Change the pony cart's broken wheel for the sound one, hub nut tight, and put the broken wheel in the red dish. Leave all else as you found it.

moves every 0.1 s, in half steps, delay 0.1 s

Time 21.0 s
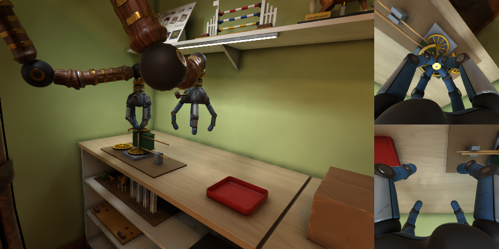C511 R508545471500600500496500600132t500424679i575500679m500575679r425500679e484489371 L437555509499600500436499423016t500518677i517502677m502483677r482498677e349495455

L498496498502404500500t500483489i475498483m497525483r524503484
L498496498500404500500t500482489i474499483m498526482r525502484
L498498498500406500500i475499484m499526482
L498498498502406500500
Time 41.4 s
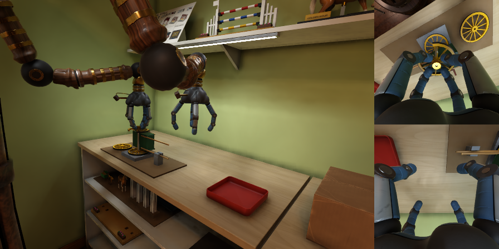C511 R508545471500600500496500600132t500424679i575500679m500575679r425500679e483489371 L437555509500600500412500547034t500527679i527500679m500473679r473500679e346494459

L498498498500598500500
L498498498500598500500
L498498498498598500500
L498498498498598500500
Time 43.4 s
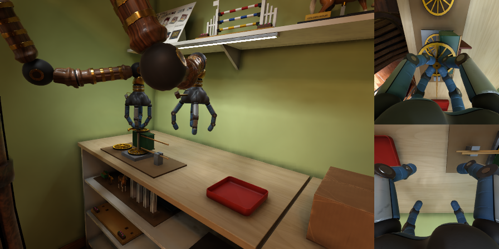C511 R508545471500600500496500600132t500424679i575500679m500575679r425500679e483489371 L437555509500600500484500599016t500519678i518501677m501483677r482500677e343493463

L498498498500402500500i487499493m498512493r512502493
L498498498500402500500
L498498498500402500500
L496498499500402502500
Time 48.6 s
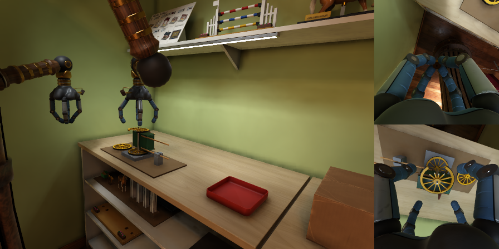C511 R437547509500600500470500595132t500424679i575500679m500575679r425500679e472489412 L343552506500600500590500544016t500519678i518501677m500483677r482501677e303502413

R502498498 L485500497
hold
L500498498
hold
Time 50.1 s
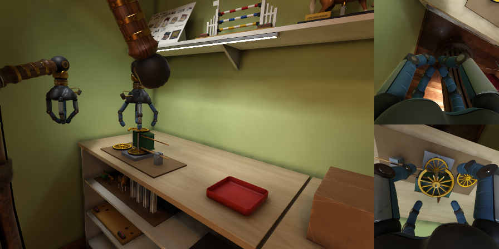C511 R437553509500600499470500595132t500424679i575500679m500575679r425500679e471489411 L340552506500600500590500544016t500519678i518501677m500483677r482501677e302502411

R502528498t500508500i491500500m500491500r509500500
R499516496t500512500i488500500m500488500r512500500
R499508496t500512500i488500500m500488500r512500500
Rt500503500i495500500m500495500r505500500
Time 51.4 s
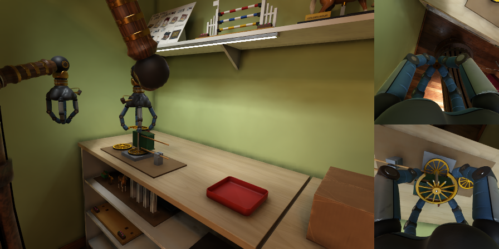C511 R437556509500600500470500595104t500439678i562500678m500562678r439500678e471490410 L340552506500600500590500544016t500519678i518501677m500483677r482501677e302502411

R520462481r526500494
R541468462500502500500
R561480443500504500500e477528433
R575492432500504500500t500517496i474500494m500474494e434546418
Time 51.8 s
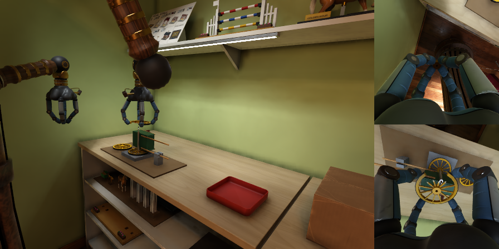C511 R442548505500600500470500595104t500439678i562500678m500562678r438500678e473490406 L340552506500600500590500544016t500519678i518501677m500483677r482501677e302502411

R578498429498506500500e407546425
R574500430498506498500e395538442
R573502432497506497500m499474494e386530460
R573502432497506497500e392520475
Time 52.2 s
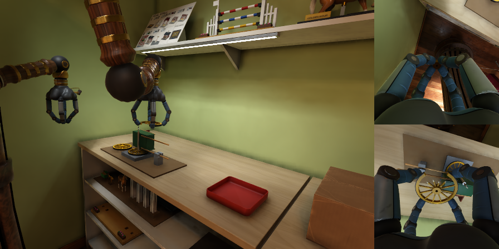C511 R459546491498600501474498596104t500439678i562500678m500562678r438500678e453500389 L341552506500600500590500544016t500519678i518501677m500483677r482501677e302502411

R574502428497506497500e407512486 L500500498
R579502425497506497500
R581502424497506497500
R581502424498506498500 Lt500490494i487501493m500512493
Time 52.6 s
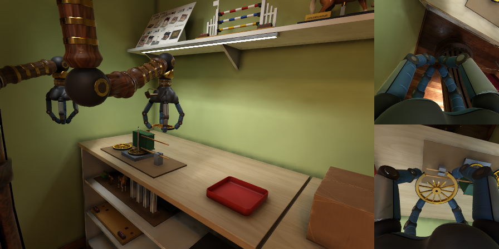C511 R476546476499600501478499598104t500439678i562500678m500562678r438500678e431503385 L340552506500600500590500544016t500519678i518501677m500483677r482501677e302502411

R583500424498506498500
R583500424498506498500
R582502426498506498500
R580502427500506498500
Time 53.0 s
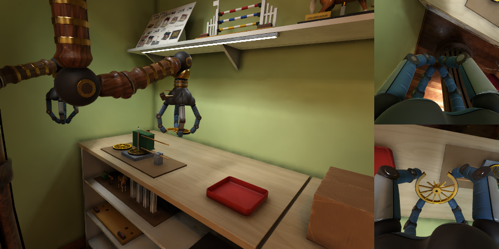C511 R494547459499600501482499598104t500439678i562500678m500562678r438500678e426503385 L340552506500600500590500544016t500519678i518501677m500483677r482501677e302502411

R582502426500506498500
R582504426498506498500
R580510427498506498500
R580516427500506498500
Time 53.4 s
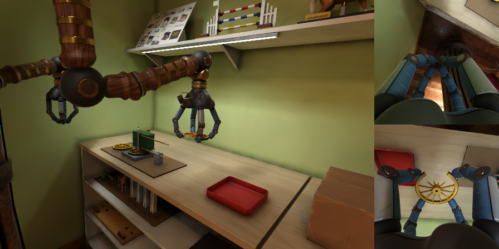C511 R512548444499600500487500599104t500439678i562500678m500562678r438500678e432503383 L340552506500600500590500544016t500519678i518501677m500483677r482501677e302502411

R578524429500506498500i474501494r526499494
R576530429500506498500
R571542435500506498500
R566554440500506498500
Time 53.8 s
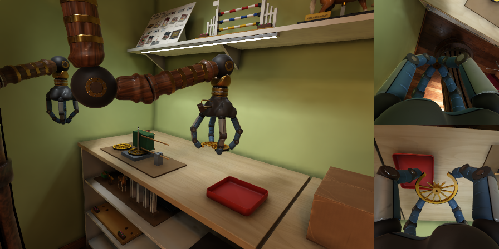C511 R530553428499600500491500600104t500439678i562500678m500562678r438500678e440503380 L341552506500600500590500544016t500519678i518501677m500483677r482501677e302502411

R554566449500506500500
R542578458500506498500e527496482
R527578473500506498500
R513570485
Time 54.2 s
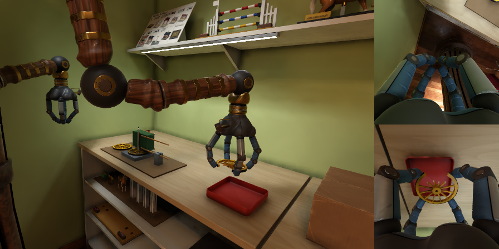C511 R543568417499600500495500600104t500439678i562500678m500562678r438500678e448502376 L341552506500600500590500544016t500519678i518501677m500483677r482501677e302502411

R501554496500502498500
R498538500
R498522500
R498508498502500498500
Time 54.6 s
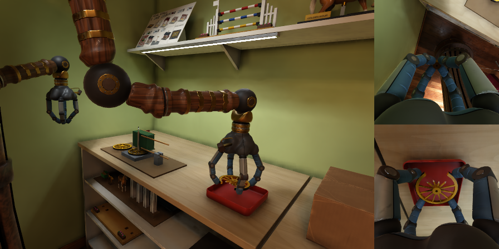C511 R545581415499600500498500600104t500439678i562500678m500562678r438500678e450502375 L341552506500600500590500544016t500519678i518501677m500483677r482501677e302502411

hold
hold
R500498502
R510508508
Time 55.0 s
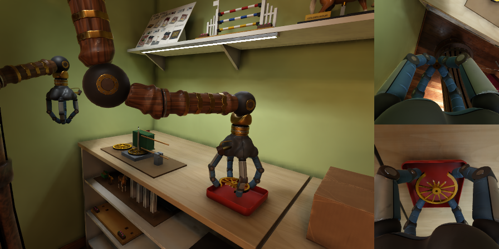C511 R545582415500600500498500600104t500439678i562500678m500562678r438500678e449502375 L341552506500600500590500544016t500519678i518501677m500483677r482501677e302502411

R522518514
R519528510
R507534505
R500532500i474499493m501474493
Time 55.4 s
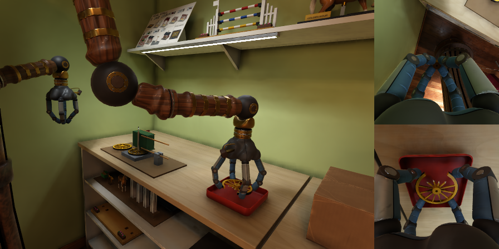C511 R549586417500600500498500600104t500439678i562500678m500562678r438500678e455501374 L341552506500600500590500544016t500519678i518501677m500483677r482501677e302502411

R498522500t500513498i480499496m501480496r520500496
R496512501t500504499i493500499m500493499r507500499
R498506498t500499500i500501500m499500500r499500500
Rt500499500i501501500m499501500r499500500
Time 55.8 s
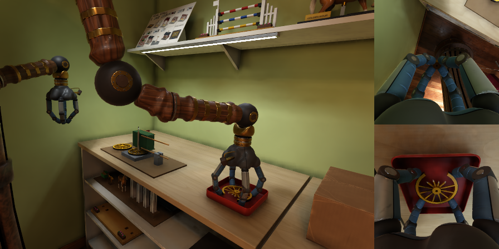C511 R549592417500600500498500600105t500438679i562499679m500562678r438500679e457500374 L341552506500600500590500544016t500519678i518501677m500483677r482501677e302502411

Rt500499500i502501500m500502500r499500500
Rt500498500i502500500m500502500r498500500
Rt500495500i505500500m500505500r495500500
Rt500489500i510500500m500511500r488500500
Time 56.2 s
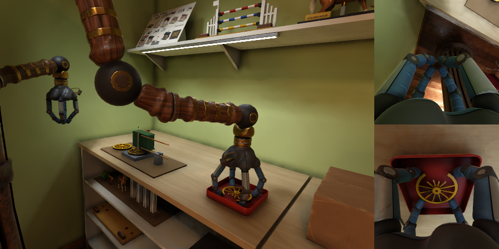C511 R549593417500600500498500600110t500435679i565500679m500565679r435500679e457500374 L341552506500600500590500544016t500519678i518501677m500483677r482501677e302502411

Rt500490500i510500500
Rr493500500
hold
hold
hold
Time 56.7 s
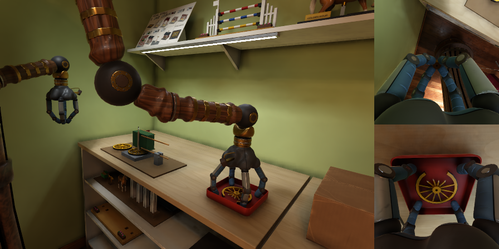C511 R549593417500600500498500600131t500425679i575500679m500575679r425500679e457500374 L341552506500600500590500544016t500519678i518501677m500483677r482501677e302502411

R498476500
R498450500
R496430501
R492418502
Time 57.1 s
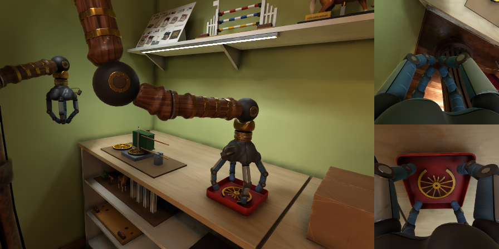C511 R549586417500600500498500600131t500424679i575500679m500575679r425500679e455501374 L341552506500600500590500544016t500519678i518501677m500483677r482501677e302502411

R484406510
R472402521
R456410534
R443420546
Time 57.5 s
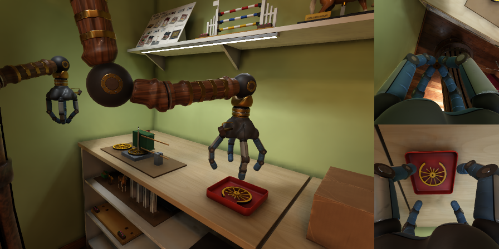C511 R545565420500600500498500600131t500424679i575500679m500575679r425500679e451502376 L341552506500600500590500544016t500519678i518501677m500483677r482501677e302502411

R432434554
R424448562
R420460565
R417470568500498502500
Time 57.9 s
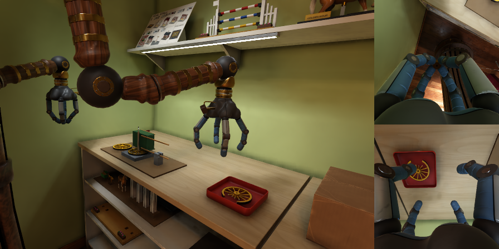C511 R530552433501600500498500600131t500424679i575500679m500575679r425500679e443503379 L341552506500600500590500544016t500519678i518501677m500483677r482501677e302502411

R417478568
R417484568
R415490568500498502500
R415494568
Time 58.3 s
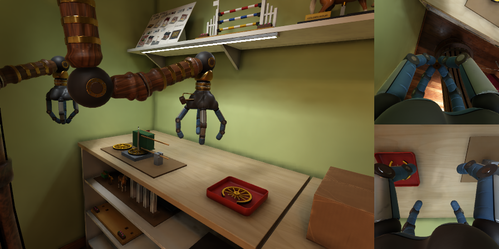C511 R512548448500600500497500600131t500424679i575500679m500575679r425500679e436503383 L341552506500600500590500544016t500519678i518501677m500483677r482501677e302502411

R417496568500498500500
R416498566
R415500566
R417500568 Lt500491495i487500493m499512494r513501493
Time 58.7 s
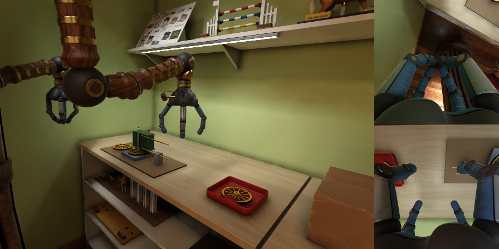C511 R493547464500600499496501600131t500424679i575500679m500575679r425500679e432503384 L340552506500600500590500544016t500519678i518501677m500483677r482501677e302502411

R417498568
R418498566502498502500e542498505
R418500566e561494507
R411500571e578490517 L500498498
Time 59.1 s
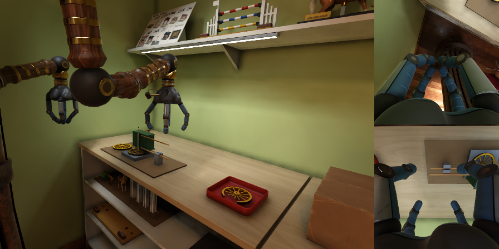C511 R476547478501600499496501600131t500424679i575500679m500575679r425500679e436503385 L340552506500600500590500544016t500519678i518501677m500483677r482501677e302502411

R413500569
R419498567503498503500
R419498567
R417496568
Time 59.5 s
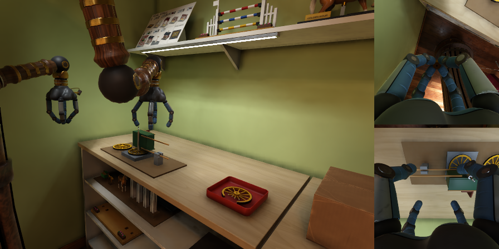C511 R456547494501600499495501600131t500424679i575500679m500575679r425500679e452500392 L341552506500600500590500544016t500519678i518501677m500483677r482501677e302502411

R417496568502498502500
R417498570
R417498570503498503500e520468582
R419496569e511464584
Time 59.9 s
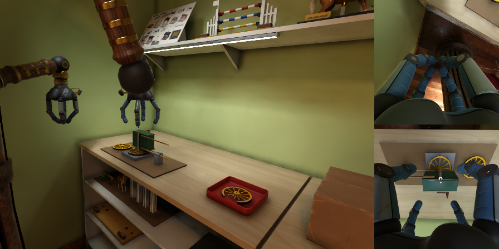C511 R438547510501600499494501600131t500424679i575500679m500575679r425500679e459495408 L340552506500600500590500544016t500519678i518501677m500483677r482501677e302502411

R419496567e499464584
R419498567
R419504567
R423514567
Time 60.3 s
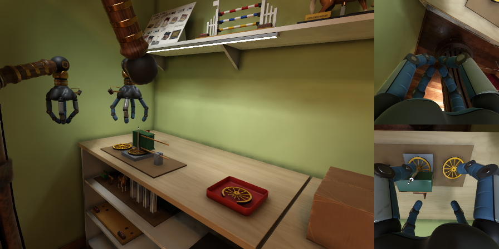C511 R419548525500600499494501600131t500424679i575500679m500575679r425500679e459487427 L340552506500600500590500544016t500519678i518501677m500483677r482501677e302502411

R436542553
R453570539 Li487501493m500512493
R476588522
R494592508
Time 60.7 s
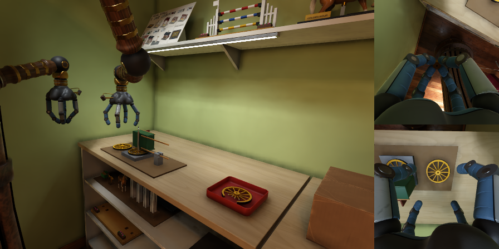C511 R406560536500600499494501600131t500424679i575500679m500575679r425500679e451480441 L340552506500600500590500544016t500519678i518501677m500483677r482501677e302502411

R502584500e483498508
R505568497
R506548499
R503534497
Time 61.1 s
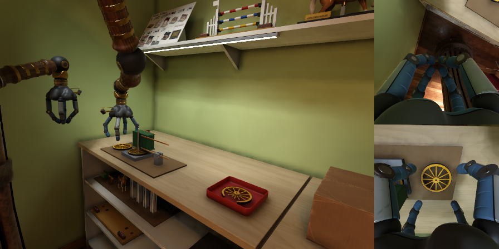C511 R406577536500600499494501600131t500424679i575500679m500575679r425500679e446479444 L340552506500600500590500544016t500519678i518501677m500483677r482501677e302502411

R502516498
hold
hold
hold
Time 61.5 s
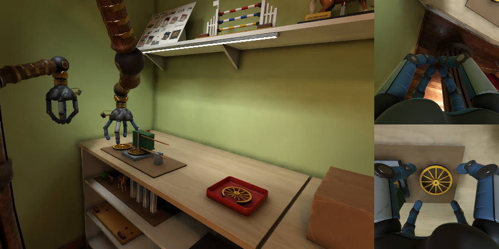C511 R406580536500600500494500600131t500424679i575500679m500575679r425500679e444479444 L340552506500600500590500544016t500519678i518501677m500483677r482501677e302502411

hold
hold
R502498498
R503498497
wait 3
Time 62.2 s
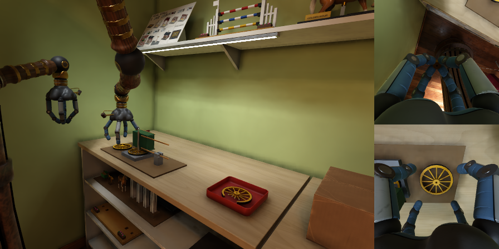C511 R406580536500600500494500600131t500424679i575500679m500575679r425500679e445479444 L340552506500600500590500544016t500519678i518501677m500483677r482501677e302502411

R502518500
R504538499
R504544499
R502538500t500503500i497500500m500497500r503500500
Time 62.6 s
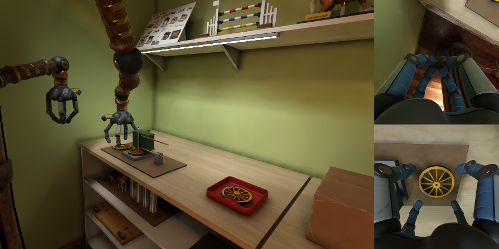C511 R407586537500600500494500600131t500424679i575500679m500575679r425500679e442479445 L340552506500600500590500544016t500519678i518501677m500483677r482501677e302502411

R502528498t500509500i491500500m500491500r509500500
R502516498t500512500i488500500m500488500r512500500
Rt500512500i488500500m500488500r512500500
Rt500503500i495500500m500495500r505500500
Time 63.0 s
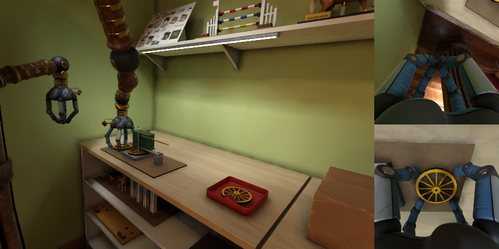C511 R407592537500600500494500600113t500434679i566500679m500566679r433499679e439477448 L340552506500600500590500544016t500519678i518501677m500483677r482501677e302502411

R501500496t500513498i481500497m500481497r519500497 Li487501493m501512493r513500493
Rt500523494i467500491m500467491r533500491
Rt500530491i458500486m500458486r543500486
Rt500527492i462500487m501461487r539500487
